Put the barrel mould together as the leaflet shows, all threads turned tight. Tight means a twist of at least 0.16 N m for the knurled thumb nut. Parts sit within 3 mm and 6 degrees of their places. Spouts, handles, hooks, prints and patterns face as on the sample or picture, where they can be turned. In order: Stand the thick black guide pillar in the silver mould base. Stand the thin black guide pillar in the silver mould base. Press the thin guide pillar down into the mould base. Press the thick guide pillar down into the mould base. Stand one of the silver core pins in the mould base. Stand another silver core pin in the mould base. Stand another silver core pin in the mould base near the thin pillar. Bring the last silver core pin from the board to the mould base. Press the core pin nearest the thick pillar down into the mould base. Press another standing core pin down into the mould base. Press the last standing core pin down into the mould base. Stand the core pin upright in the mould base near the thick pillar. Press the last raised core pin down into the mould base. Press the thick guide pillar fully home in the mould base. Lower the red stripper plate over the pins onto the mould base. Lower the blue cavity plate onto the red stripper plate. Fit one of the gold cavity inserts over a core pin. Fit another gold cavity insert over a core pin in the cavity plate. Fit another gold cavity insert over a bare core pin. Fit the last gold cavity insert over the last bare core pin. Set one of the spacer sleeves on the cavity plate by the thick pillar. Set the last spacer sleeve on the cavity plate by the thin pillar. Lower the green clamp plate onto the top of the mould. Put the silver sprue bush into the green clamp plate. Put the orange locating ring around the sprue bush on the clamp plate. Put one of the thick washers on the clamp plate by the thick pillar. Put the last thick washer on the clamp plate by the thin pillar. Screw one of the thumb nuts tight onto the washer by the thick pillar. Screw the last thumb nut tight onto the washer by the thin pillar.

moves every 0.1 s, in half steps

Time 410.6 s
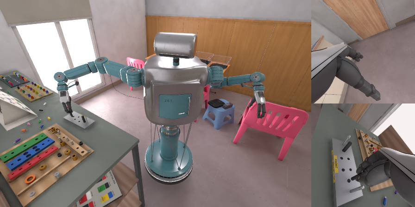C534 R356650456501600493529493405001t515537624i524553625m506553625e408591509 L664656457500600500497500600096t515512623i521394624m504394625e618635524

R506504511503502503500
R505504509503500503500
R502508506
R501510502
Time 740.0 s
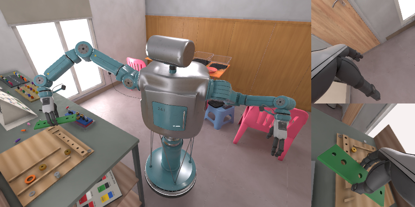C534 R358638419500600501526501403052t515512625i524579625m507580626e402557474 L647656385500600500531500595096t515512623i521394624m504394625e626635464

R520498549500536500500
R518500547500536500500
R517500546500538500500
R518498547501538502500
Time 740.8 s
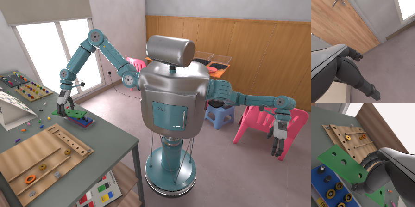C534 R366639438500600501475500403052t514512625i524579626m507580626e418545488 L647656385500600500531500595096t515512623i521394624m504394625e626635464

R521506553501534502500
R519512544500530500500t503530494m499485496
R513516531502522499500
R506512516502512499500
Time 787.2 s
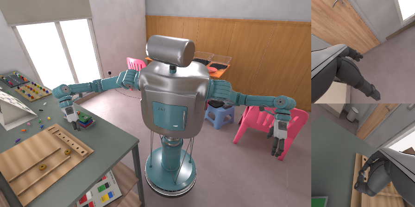C534 R390648410500600500553500415008t518530607i518562608m507544565e403622491 L647656385500600500531500595096t515512623i521394624m504394625e626635464

R434496583501512502500
R433496585503512500500
R433494585503512500500
R434494583500512500500
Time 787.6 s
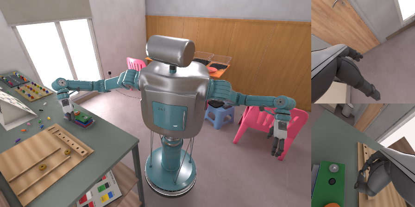C534 R375646430500600500543500410008t518530607i518562608m507544565e407625495 L647656385500600500531500595096t515512623i521394624m504394625e626635464

R434496583500512500500e504486517
R434496583501512502500e499466524
R434494583503512503500e494462518
R436494579501510502500e492464509
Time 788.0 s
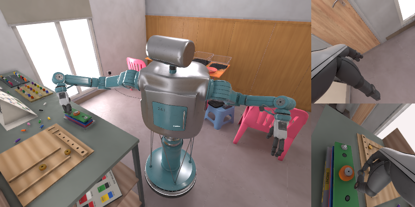C534 R361646448501600500535499406008t518530607i518562608m507544565e408621499 L647656385500600500531500595096t515512623i521394624m504394625e626635464

R441500573501508502500e485460504
R451506557501506502500e488466502
R467512538503504503500
R481512521
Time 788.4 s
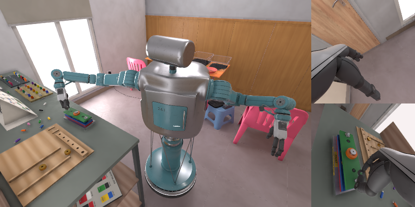C534 R352647459501600499530499405008t518530607i518562608m507544565e406615499 L647656385500600500531500595096t515512623i521394624m504394625e626636464

R491508508501502502500
hold
hold
hold
Ri501495497m500501499
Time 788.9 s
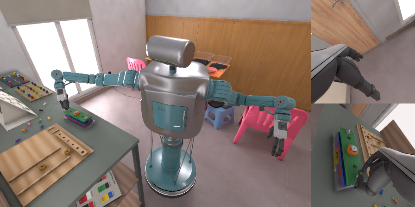C534 R350648461500600500529500404008t518530607i518562608m507544565e406615499 L647656385500600500531500595096t515512623i521394624m504394625e626636464

hold
R497502500
R497506500498498501500
R497508500
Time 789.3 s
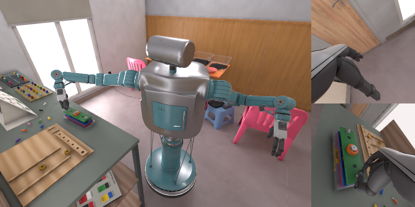C534 R350648461500600500529500404008t518530607i518562608m507545564e405615499 L647656385500600500531500595096t515512623i521394624m504394625e626636464

R499510498
R500514500
R500518500
R500518500
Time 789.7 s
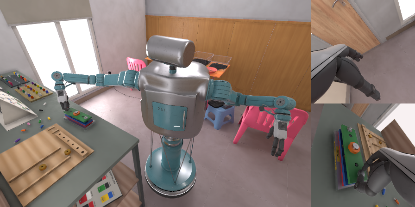C534 R350651461500600500530500405008t518530607i519562608m507545564e406616499 L647656385500600500531500595096t515512623i521394624m504394625e626636464

R500514500
R500508500
hold
hold
Rt500501499i500498499
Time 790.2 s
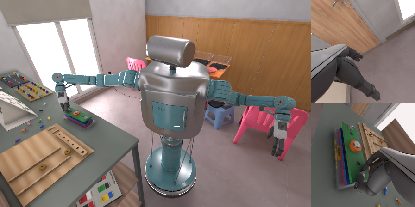C534 R350653461500600500530500405008t518530607i519562608m507545564e406616499 L647656385500600500531500595096t515512623i521394624m504394625e626636464

R500498500t499500500i500499500
Rt500499500i500501500
R500494500t500498500i500502500
R500476500t500497500i500503500
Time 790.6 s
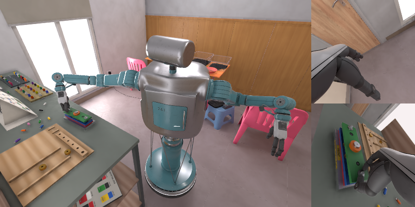C534 R350653461500600500530500405009t518530607i518563608m507545564e406616499 L647656385500600500531500595096t515512623i521394624m504394625e626636464

R500456497t499493501i499507500m500499504
R501432486t499495501m500499507
R504420471500498500500t499497500i499505500m500499507
R508430441500496500500m500500506
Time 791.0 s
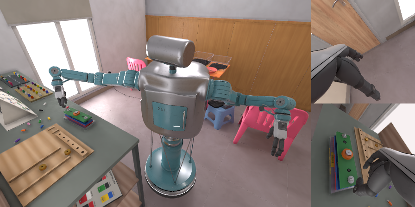C534 R350642459499600499530500405017t517524608i518569608m507544569e404613497 L647656385500600500531500595096t515512623i521394624m504394625e626636464

R512454417t500500499
R511484407502498499500e486482480
R512510414500498500500
R508528441
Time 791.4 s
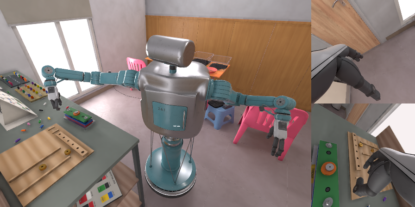C534 R352634442500600501532501405018t517524607i517570608m507544574e400609493 L647656385500600500531500595096t515512623i521394624m504394625e626635464

R504534468
R500524487
R500510497
hold
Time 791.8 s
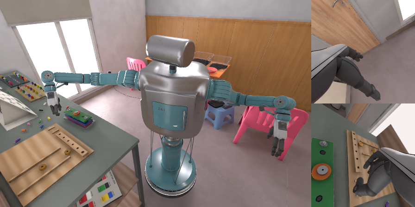C534 R353640436499600500532500405018t517524607i517570608m507544574e400610492 L647656385500600500531500595096t515512623i521394624m504394625e626635464

hold
hold
Rt501498504i499504506m499500505
Rt501489513i500515514m499504522
Rt501476517i503527516m498526543
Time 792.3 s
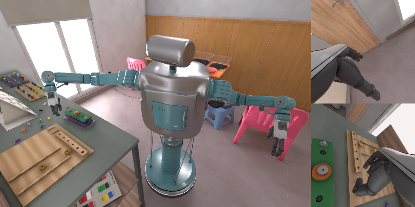C534 R353640436499600500532500405023t518521611i516575615m506543580e400610492 L647656385500600500531500595096t515512623i521394624m504394625e626635464

Rt499471513i506528510m500552545
Rt498475505i505520503m500554530
Ri505509500m502540510
Rt498493499i503503500m502520501
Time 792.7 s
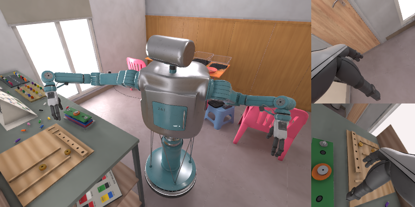C534 R353640436499600500532500405096t516490624i522605624m505598626e400610492 L647656385500600500531500595096t515512623i521394624m504394625e626635464

Ri502501500
hold
R501496492500498500500t500506501i500496501m500494500
R504490476t500511501i500490501m500489500
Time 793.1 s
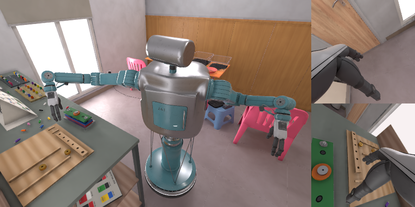C534 R353639435499600500533500406096t515489623i524604625m507605626e400610492 L647656385500600500531500595096t515512623i521394624m504394625e626635464

R506490451t500515501i500488501m500489500
R510500424500498500500t500513500m500489499
R513510403499496498500t500512500i500492499m500489500
R514518395499496498500t500513500i500491500m500488500
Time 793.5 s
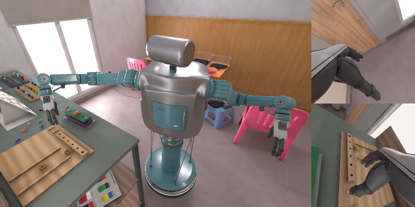C534 R355639421500600500535500406070t515506624i524591626m507590625e396606486 L647656385500600500531500595096t515512623i521394624m504394625e626635464

R514520389500496500500t500512500i500490499m500488500
R514520389500496500500t500505500i500489500m500489500
R514522389500496500500t500503500i500495500m500495500
R514522389497496500500t500502500i500495500m500496500e484444412
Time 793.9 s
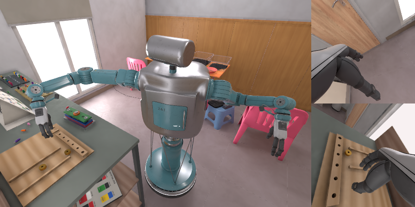C534 R358643397500600501538501407048t515515624i524579625m507577625e391593472 L647656385500600500531500595096t515512623i521394624m504394625e626635464

R514522389497496500500t500503500i500496500e491458401 Le500504497
R513522388498496501500t500502500i500498500m500498500e499472392
R514524389498496501500t500501500i500499500e505486387
R514524398498496501500i500499500
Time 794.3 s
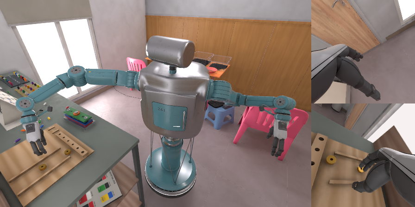C534 R361648374500600500541500409044t515517624i524576625m507575625e391587449 L647656385500600500531500595096t515512623i521394624m504394625e626636464

R512526417
R508530444500498500500
R504526471
R501514489
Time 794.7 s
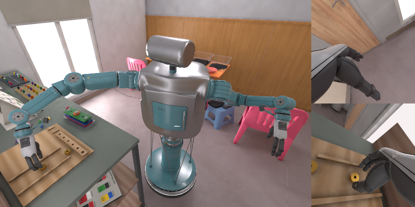C534 R363654361500600501542500409043t515518624i524576625m507575625e393590434 L647656385500600500531500595096t515512623i521394624m504394625e626636464

hold
hold
hold
R500510500
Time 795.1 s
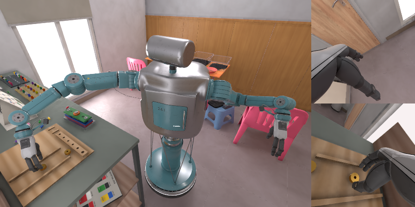C534 R363654360500600500542500409043t515518624i524575625m507575625e393590434 L647656385500600500531500595096t515512623i521394624m504394625e626636464

R500522500498500501500
R500528500
R498526501e505496488
R500522500e506496485
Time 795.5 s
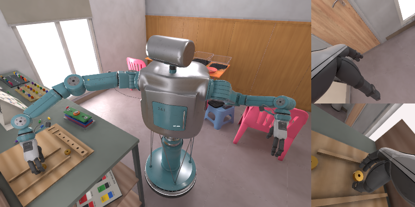C534 R363659361500600500542500409043t515518624i524575625m507575625e394591433 L647656385500600500531500595096t515512623i521394624m504394625e626636464

R500514500e502498490
R501510502
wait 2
Rt500503500i500497500m500497500
Rt500505500i500495500m500495500
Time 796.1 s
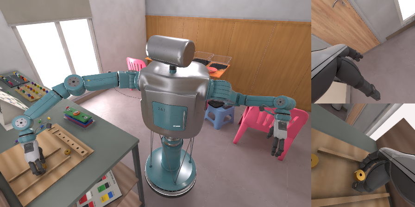C534 R363661361500600500542500409043t515518624i524575625m507575625e394591432 L647656385500600500531500595096t515512623i521394624m504394625e626636464

Ri500495500m500495500
Rt500505500i500495500m500495500
Rt500504500i500495500m500495500
Rt500504500i500495500m500495500
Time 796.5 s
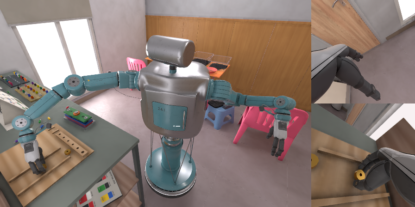C534 R363661361500600500542500409030t516523625i524569625m507568625e394591432 L647656385500600500531500595096t515512623i521394624m504394625e626636464

Rt500504500i500495500m500495500
Rt500505500i500495500m500495500
Rt500501500i500499500m500499500
Rt500507498i500497499m500497498
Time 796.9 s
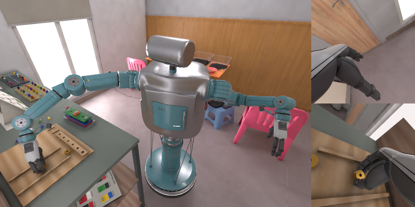C534 R363661361500600500542500409026t516525625i524565626m507565626e394591432 L647656385500600500531500595096t515512623i521394624m504394625e626636464

Rt501513496i499495498m500495497
Rt501517495i499493498m499493497
Ri499493498
Ri499492498m499492497
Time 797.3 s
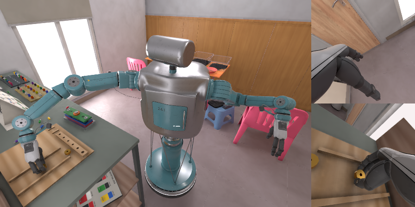C534 R363662361500600500542500409023t516527624i524565625m506565625e394591432 L647656385500600500531500595096t515512623i521394624m504394625e626636464

hold
hold
R499494498
R499484498
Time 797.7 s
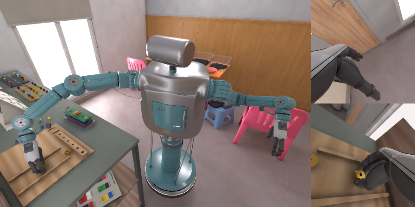C534 R363661360500600500542500409022t516527624i524564625m506565625e394591432 L647656385500600500531500595096t515512623i521394624m504394625e626636464

R501468502500492500500
R502454506500482500500
R505450519500470500500
R510456531500458500500
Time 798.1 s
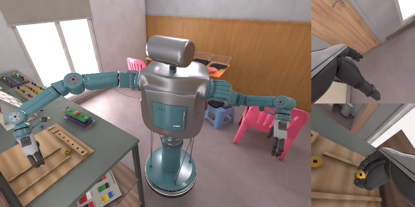C534 R364653362500600499553500415022t516527624i524564625m506565625e395588431 L647656385500600500531500595096t515512623i521394624m504394625e626636464

R512466542500450500500
R516478547500450500500
R516484547502450499500
R516488547502450499500
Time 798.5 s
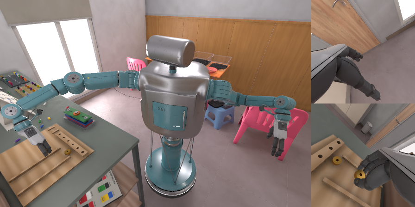C534 R367647373500600499582500443022t516527624i524564625m506565625e395587431 L647656385500600500531500595096t515512623i521394624m504394625e626636464

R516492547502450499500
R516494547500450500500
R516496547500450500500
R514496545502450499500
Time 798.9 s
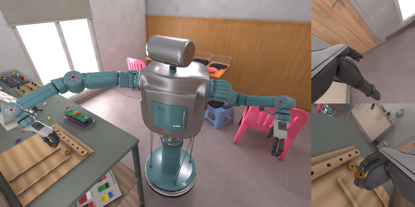C534 R370646383500600499597500477022t516527624i524564625m506565625e394587433 L647656385500600500531500595096t515512623i521394624m504394625e626636464

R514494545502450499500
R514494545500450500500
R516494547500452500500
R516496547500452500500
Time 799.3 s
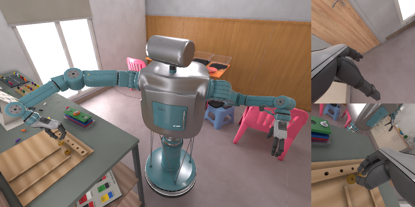C534 R373645391501600499600499509012t516534622i524560624m506561623e393584437 L647656385500600500531500595096t515512623i521394624m504394625e626636464

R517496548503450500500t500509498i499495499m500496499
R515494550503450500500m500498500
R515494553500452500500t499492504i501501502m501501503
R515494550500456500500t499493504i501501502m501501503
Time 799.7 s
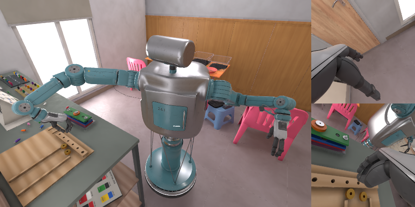C534 R376643402501600499590500544000t516541621i523556624m506557623e392582445 L647656385500600500531500595096t515512623i521394624m504394625e626636464

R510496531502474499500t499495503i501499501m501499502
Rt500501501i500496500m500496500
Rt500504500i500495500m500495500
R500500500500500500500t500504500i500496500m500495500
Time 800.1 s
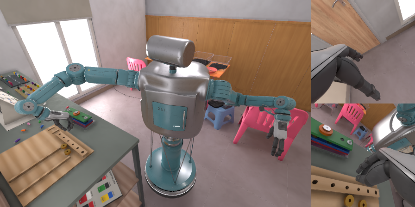C534 R377643406501600500584499555002t515537624i524554625m506555625e391582448 L647656385500600500531500595096t515512623i521394624m504394625e626636464

Rt499500500i500499500m500501500
R499496496500508500500t500492500i500510500m500510500
R498490491500520500500t500486500i500516500m500516500
R496492485500530500500t500483500i500515500m500518500
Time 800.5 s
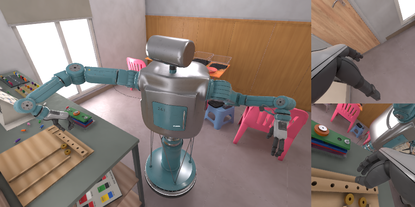C534 R377642405501600500587499549013t515533624i524560625m507561625e391581448 L647656385500600500531500595096t515512623i521394624m504394625e626636464

R494500484500536500500i500514500
R494508484500538500500i500508500
R494512484500538500500
R496512485500538500500
